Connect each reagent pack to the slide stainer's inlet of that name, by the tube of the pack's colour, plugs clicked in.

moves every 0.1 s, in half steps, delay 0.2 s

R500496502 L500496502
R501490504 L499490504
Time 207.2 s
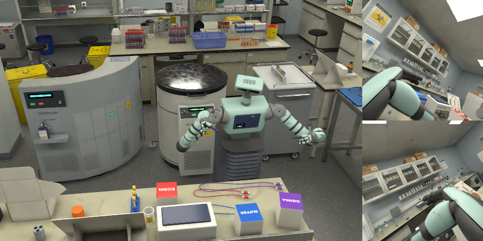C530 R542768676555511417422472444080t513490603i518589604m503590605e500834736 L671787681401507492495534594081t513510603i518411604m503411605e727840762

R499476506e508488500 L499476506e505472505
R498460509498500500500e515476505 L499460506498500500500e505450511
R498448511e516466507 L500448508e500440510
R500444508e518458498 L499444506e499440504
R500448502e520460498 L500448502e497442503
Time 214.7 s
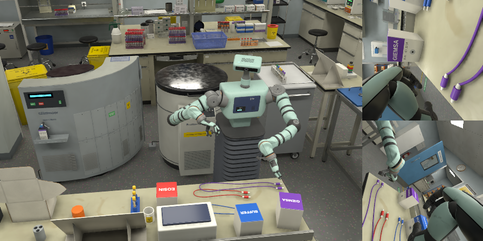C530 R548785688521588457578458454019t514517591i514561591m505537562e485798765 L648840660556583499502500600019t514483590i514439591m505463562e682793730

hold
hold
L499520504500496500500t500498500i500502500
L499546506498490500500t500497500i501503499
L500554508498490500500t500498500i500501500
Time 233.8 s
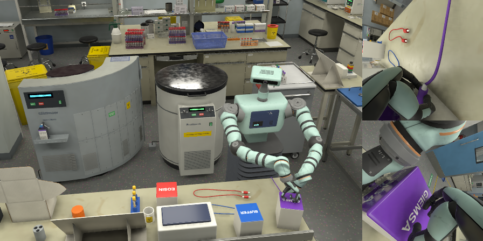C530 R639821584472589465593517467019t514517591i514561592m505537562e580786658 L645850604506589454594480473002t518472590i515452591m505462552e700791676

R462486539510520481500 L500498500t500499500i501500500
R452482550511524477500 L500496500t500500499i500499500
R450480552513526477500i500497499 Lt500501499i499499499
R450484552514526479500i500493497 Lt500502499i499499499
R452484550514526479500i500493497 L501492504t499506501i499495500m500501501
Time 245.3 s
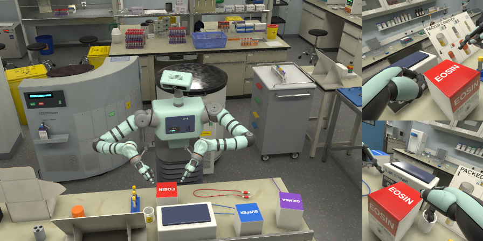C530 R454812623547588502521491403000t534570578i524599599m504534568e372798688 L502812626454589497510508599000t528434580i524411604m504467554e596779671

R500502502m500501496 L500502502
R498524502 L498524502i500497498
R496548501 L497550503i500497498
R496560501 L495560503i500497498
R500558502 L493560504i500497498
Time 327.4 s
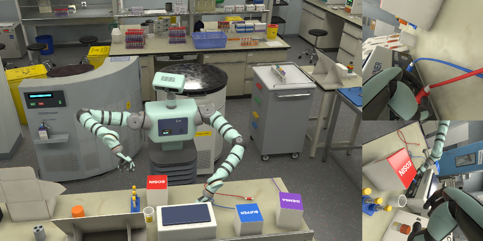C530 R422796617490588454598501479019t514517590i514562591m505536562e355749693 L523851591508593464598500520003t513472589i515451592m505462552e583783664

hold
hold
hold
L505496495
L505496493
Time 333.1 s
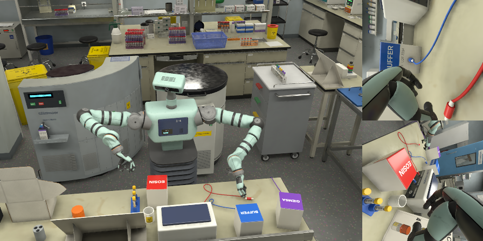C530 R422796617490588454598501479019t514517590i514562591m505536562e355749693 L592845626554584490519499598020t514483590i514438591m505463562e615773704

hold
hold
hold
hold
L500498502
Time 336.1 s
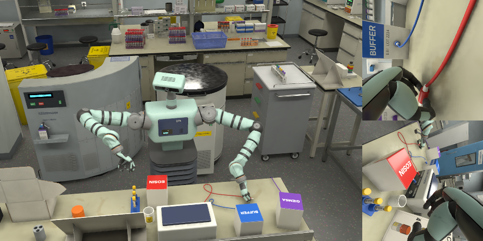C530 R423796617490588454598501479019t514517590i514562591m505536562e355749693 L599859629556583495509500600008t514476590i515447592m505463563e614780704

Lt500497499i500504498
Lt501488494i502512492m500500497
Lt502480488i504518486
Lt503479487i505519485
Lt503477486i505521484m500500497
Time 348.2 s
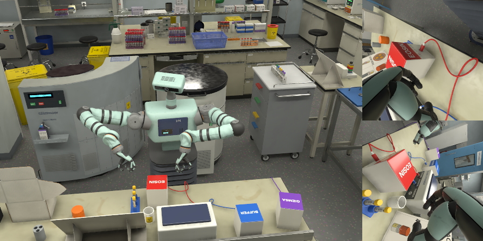C530 R423796618491588454598500480019t514517590i514562592m505536562e355746694 L507816643546580462589460523020t514483591i514439592m506464562e578752661

L601492467
L602496471
L601498473
L601502475
L602506479
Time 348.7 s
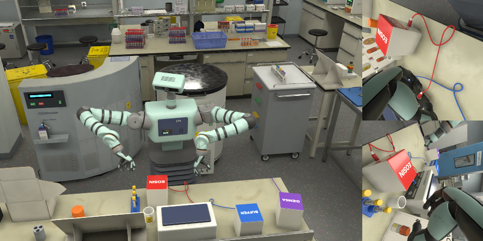C530 R423796618491588454598500480019t514517590i514562592m505536562e355746694 L534814633553577464584453526020t514483591i514439592m506464562e597751677

L601512484
L600516488
L601518492
L601522494
L599524494
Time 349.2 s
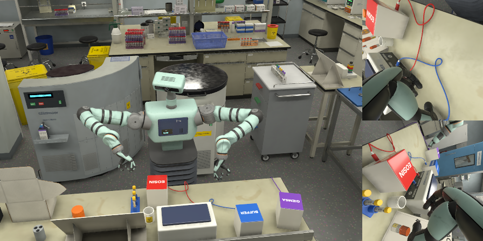C530 R423796618491588454598500480019t514517590i514562592m505536562e355747694 L562817628553577464584453526020t514483591i514439592m506464562e610753695

L598526497
L598528497
L600528496
L598526499
L598526499e502502508
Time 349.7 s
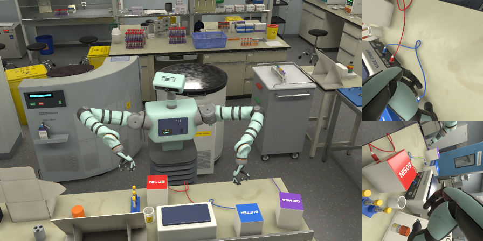C530 R423796618491588454598500480019t514517590i514562592m505536562e355747694 L590825626554577464584453527020t514483591i514439592m506464562e615755707

L598526497e502510500
L598526497e503522497
L596526499e501520494
L592526498e501524487
L584522498
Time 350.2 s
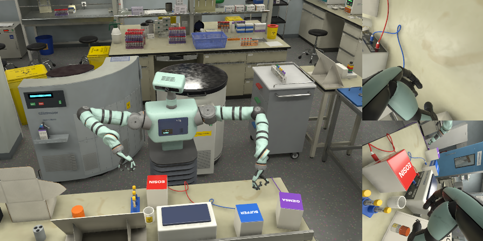C530 R423796618491588454598500480019t514517590i514562592m505536562e355747694 L617833625553577464584454527020t514483591i514439592m506464562e616758710

L571518498
L559514499
L545512500
L523504501
hold
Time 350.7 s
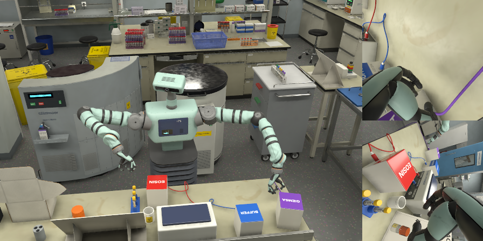C530 R423796618491588454598500480019t514517590i514562592m505536562e355746694 L639840624553577464585454527020t514483591i514439592m506464562e616765707

L498496500
hold
hold
hold
R498498502
R497498503
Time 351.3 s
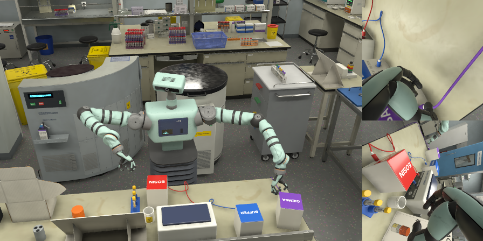C530 R423796618491588454598500480019t514517590i514562592m505536562e355747694 L642841624554576464584453527020t514483591i514439592m506464562e615767706

hold
hold
hold
L513520503
L528542504
L531548503
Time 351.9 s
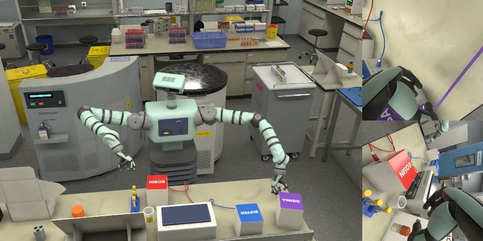C530 R423796618491588454598500480019t514517590i514562592m505536562e355746695 L643841623554576464584453527020t514483591i514439592m506464562e615767706

L530544504
L522534505
L513522505
R497498503 L505512505
hold
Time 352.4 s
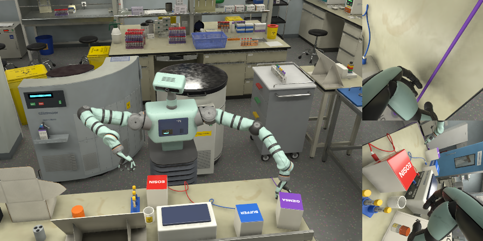C530 R423796618491588454598500480019t514517590i514562592m505536562e355746695 L650854624553577464585454526020t514483591i514439592m506464562e613778701

hold
hold
L500496502t500497500i500503500
Lt500495500i500505500
Li500505500
Lt500497500i500505500
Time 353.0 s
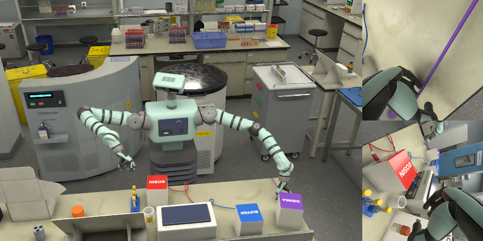C530 R423796618491588454598500480019t514517590i514562592m505536562e355746694 L651855624554576464584453527019t514483591i514439592m506464562e613780700

Lt500498500i500505500
Lt500498500i500505500
Lt501497500i501505500
Lt501497500i501505500
Lt500497500i500505500
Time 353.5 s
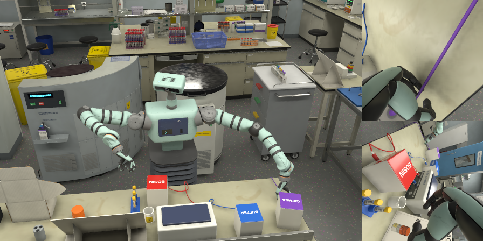C530 R423796618491588454598500480019t514517590i514562592m505536562e355746694 L651855624554576464584453527009t514477591i515447592m506464562e613780700

Lt500497500i501505500
Lt500496500i501505500
Li501505500
Lt500496500i500505499
Lt500496499i501505498
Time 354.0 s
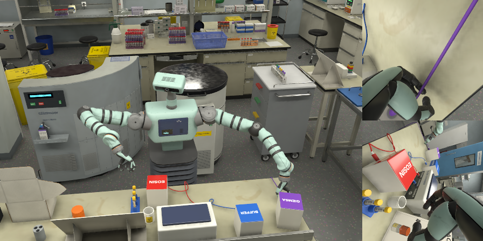C530 R423796618491588454598500480019t514517590i514562592m505536562e355746694 L651855624554576464584453527001t515473591i516455592m506464562e613780700

Lt500495500
Lt500495500
Lt500495500i500502499
Lt500494499
Lt500494499
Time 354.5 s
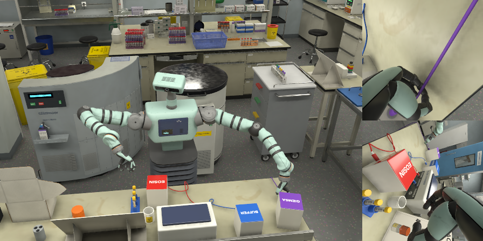C530 R423796618491588454598500480019t514517590i514562592m505536562e355746694 L651855624554576464584453527000t514468592i517459592m506464562e613780700

Lt500494499
Lt501493498
Lt501496497
Lt502489492i501511492m500500498
Lt504481486i504517486m500500497
Lt506476480i505521479
Lt506477481m500500497
Lt506477481m500500497
hold
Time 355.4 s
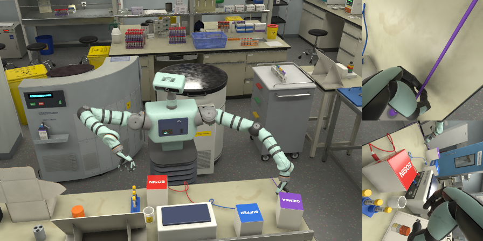C530 R423796618491588454598500480019t514517590i514562592m505536562e355746694 L651855624554576464584453527000t513464591i516458592m506464559e613780700

Lm500500497
hold
Lm500500497
Lt503489493i502509493
Lt503492494i502507494m500500498
L496484509t502493495i501505495m500500498
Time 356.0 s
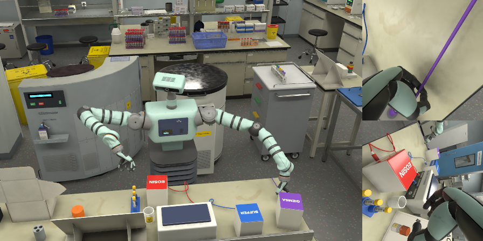C530 R423796618491588454598500480019t514517590i514562592m505536562e355746694 L651855624554576464584453527000t513464591i516458592m506464554e613780700

L492468518500500498500i502506495m500500498
L488452527498502498500t502494496m500500498
L485442534496502499500t504486490i504514489m500498500e516444546
L484436536496500499500t506479483i506520482e512438546
L484434536498500498500t506478482i506521481m500499501
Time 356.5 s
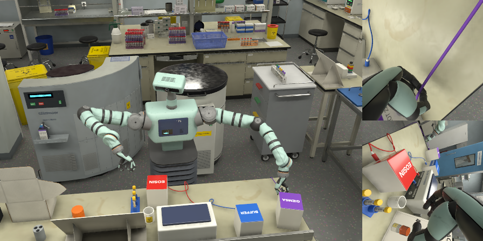C530 R423796618491588454598500480019t514517590i514562592m505536562e355746695 L649848628555575463584452527000t513464590i516457591m506463551e615773706

L484434536498502498500
L484434536496502499500
L483432535496502499500t506478482i506522481
L482430531498502498500
L482428529498500498500
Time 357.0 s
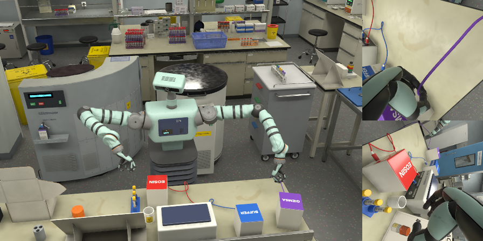C530 R423796618491588454598500480019t514517590i514562592m505536562e355746694 L645831637556572460583451528000t513464590i516457592m506462552e617758720

L481428527496500499500
L481426525495502497500t506477481i506521480
L480424523
L480424521496502499500
L480424521496502499500
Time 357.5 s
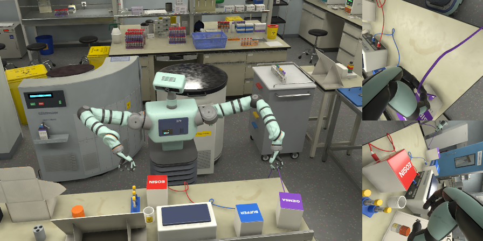C530 R423796618490588454598500480019t514517590i514562592m505536562e355746694 L641813644558569457581450529000t513464591i516457592m506462552e615747732

L480424521496502499500
L480424519496502499500
L480424519495502497500
L480424519
L480422519496500499500t506478481
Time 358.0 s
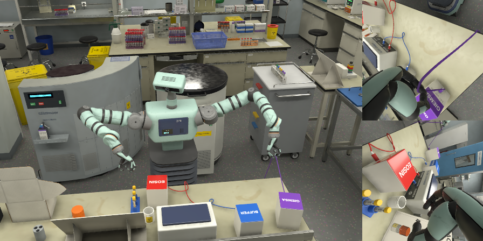C530 R423796618490588454598500480019t514517590i514562592m505536562e355746694 L637794648559566454581449530000t513463591i516457592m506462552e611740741

L478422519496502499500e491494523
L477420517496502499500
L478420513495502497500
L477422509495502497500
L475422508496500499500
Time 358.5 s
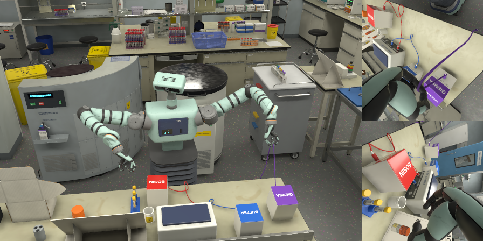C530 R423796618491588454598500480019t514517590i514562592m505536562e355746694 L632775651560563452579448531000t513463591i516457592m506462552e608737748

L474424504496500499500
L471426500496502499500
L472426502496502499500
L475430506496500499500
L482444500496500499500
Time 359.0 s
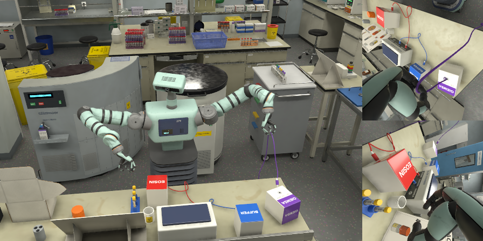C530 R423796618491588454598500480019t514517590i514562592m505536562e355746694 L626755651561560449579447532000t513463591i516458592m506462552e607736748

L487458497498502498500
L493474497
L498488500
hold
hold
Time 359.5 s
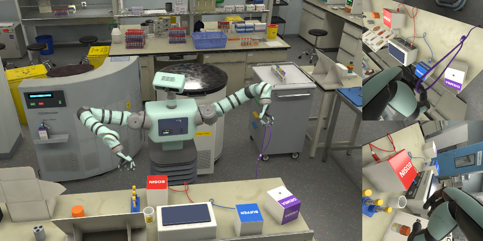C530 R423796618491588454598500480019t514517590i514562592m505536562e355747694 L622744651562558447578447533000t513463591i516458592m506462552e609736744

hold
hold
hold
hold
hold
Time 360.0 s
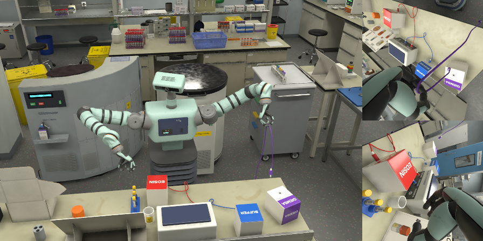C530 R423796618491588454598500480019t514517590i514562592m505536562e355747694 L622744651562558447578447533000t513463591i516458592m506462552e609736744

hold
hold
hold
hold
hold
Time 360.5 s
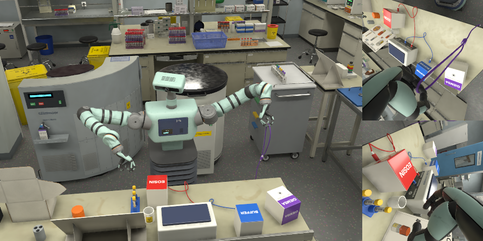C530 R423796618491588454598500480019t514517590i514562592m505536562e355747694 L622744651562558447578447533000t513463591i516458592m506462552e609736744

hold
hold
hold
L498496502
hold
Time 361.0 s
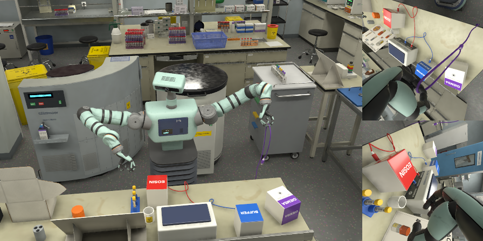C530 R423796618491588454598500480019t514517590i514562592m505536562e355747694 L622744651562558447578447533000t513463591i516458592m506462552e609736744

hold
hold
hold
hold
hold
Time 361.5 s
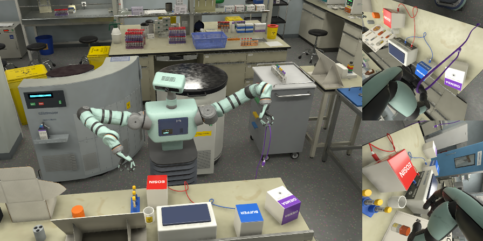C530 R423796618491588454598500480019t514517590i514562592m505536562e355747694 L622744651562558447578447533000t513463591i516458592m506462552e609736744

hold
hold
hold
hold
hold
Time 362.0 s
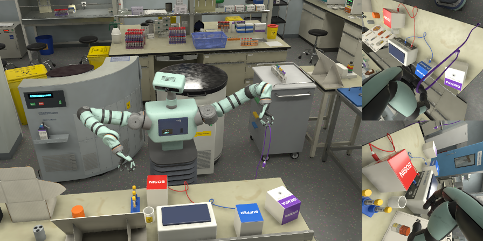C530 R423796618491588454598500480019t514517590i514562592m505536562e355747694 L622744651562558447578447533000t513463591i516458592m506462552e609736744

hold
hold
hold
hold
hold
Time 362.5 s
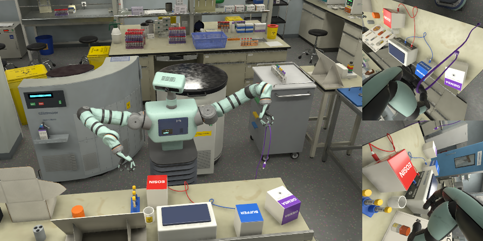C530 R423796618491588454598500480019t514517590i514562592m505536562e355747694 L622744651562558447578447533000t513463591i516458592m506462552e609736744

hold
hold
hold
hold
hold
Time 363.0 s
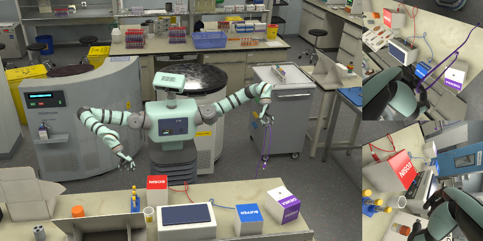C530 R423796618491588454598500480019t514517590i514562592m505536562e355747694 L622744651562558447578447533000t513463591i516458592m506462552e609736744

hold
hold
hold
hold
hold
hold
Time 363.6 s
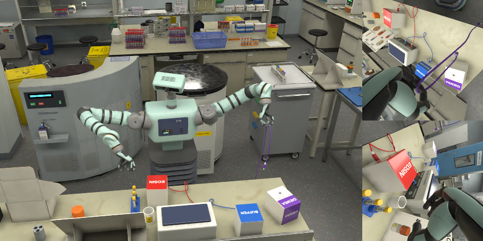C530 R423796618491588454598500480019t514517590i514562592m505536562e355747694 L622744651562558447578447533000t513463591i516458592m506462552e609736744

hold
hold
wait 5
R498492502 L498492502
R498482502e498496498 L499482504e499484504
R499468504e494492499 L499468504498500498500e497468507
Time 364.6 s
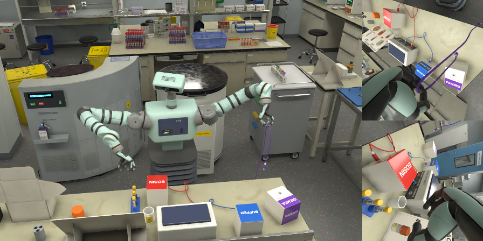C530 R423796618491588454598500480019t514517590i514562592m505536562e355747694 L622744651562558447578447533000t513463591i516458592m506462552e609736744

R499456504e494484499 L497456507e501460504
R497450505e496482499 L497448507e505462495
R498450502e495482497 L498448502e505462493
R498458502e495482497 L500458500e505464495
R500458500e498478498 L500458500e503464497
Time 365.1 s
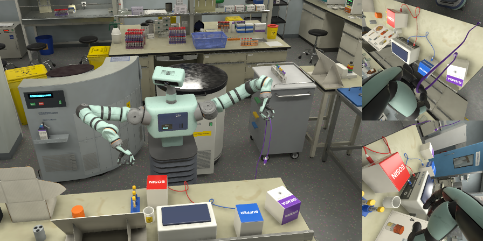C530 R423785619491588454598500480019t514517590i514562592m505536562e354743694 L622733652562557446578447533000t513463591i516458592m506462552e609729744

R500460500e498476498 L498458500e503464497
R498460502e498474498 L498460502e503464497
R498458502e498472498 L498458502e502462500
R498460502e500472498 L498458502e502462498
R500462502e500472498 L498460502e503464497
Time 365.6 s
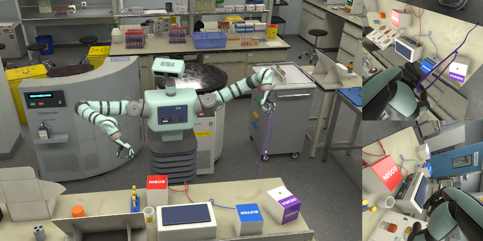C530 R423774618491588454598500480019t514517590i514562592m505536562e353736694 L622722652562557447578447533000t513463591i516458592m506462552e610719743

R500460502e500468498 L500460500e503464497
R498458500e500466500 L500458500e502460498
R498462500e500468498 L498462500e500460500
R500466502e500468498 L498464500e500460500
R498470502e500470498 L498470502e497456507
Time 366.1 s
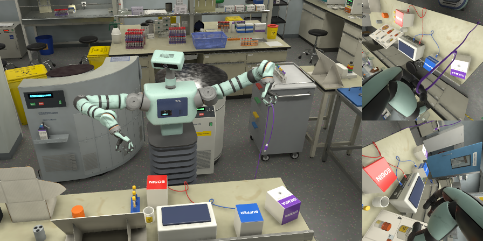C530 R423764618491588454598500480019t514517590i514562592m505536562e353728693 L622711651562557447578447533000t513463591i516458592m506462552e611709743

R498482502e500482500 L498482502e497468507
L498492502500500502500e498488502
hold
L500496502500500500500
hold
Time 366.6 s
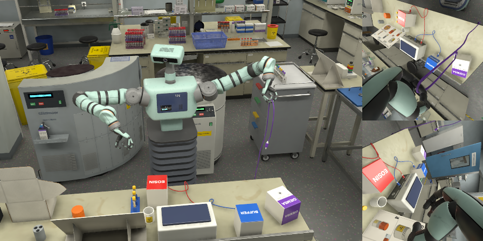C530 R423760618491588454598500480019t514517590i514562592m505536562e353722693 L622707651562558447578447533000t513463591i516458592m506462552e611700744

hold
hold
hold
hold
hold
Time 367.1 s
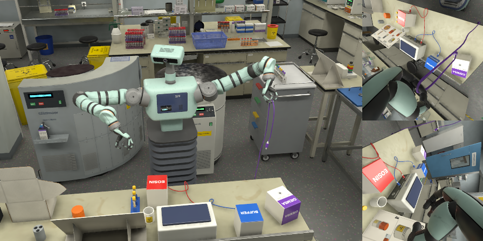C530 R423759618491588454598500480019t514517590i514562592m505536562e353722693 L622707651562558447578447533000t513463591i516458592m506462552e611700743

hold
hold
hold
hold
hold
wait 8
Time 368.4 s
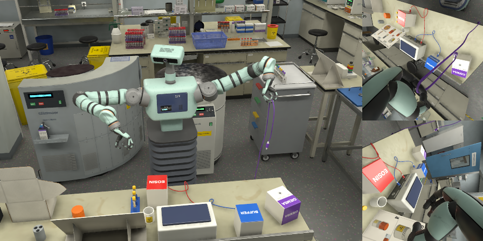C530 R423759618491588454598500480019t514517590i514562592m505536562e353722693 L622707651562558447578447533000t513463591i516458592m506462552e611700743

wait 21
L494484520492496500500
L491470535483492498500
L488462548479492497500
L486456556477490497500
L486456556475490499500
